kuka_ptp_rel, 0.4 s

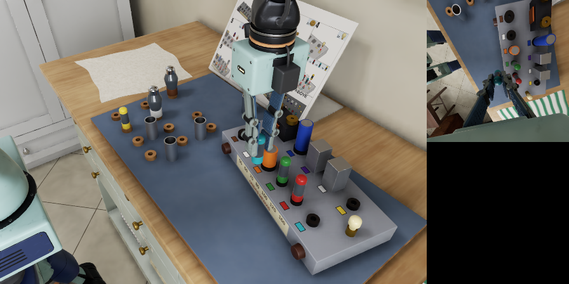R joints 2 20 -29 101 11 62 -118, 448 -199 204, 0 0 -100, 99 -12 0, 19. Torso joints 416. Base. Camera 117 -523 600, 44 61 -66, 81 -59 0

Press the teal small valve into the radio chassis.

PTP_REL {A1 9.23, A2 9.55, A3 0.13, A4 -14.97, A5 3.67, A6 6.37, A7 -4.29}
GRIP(1.1)
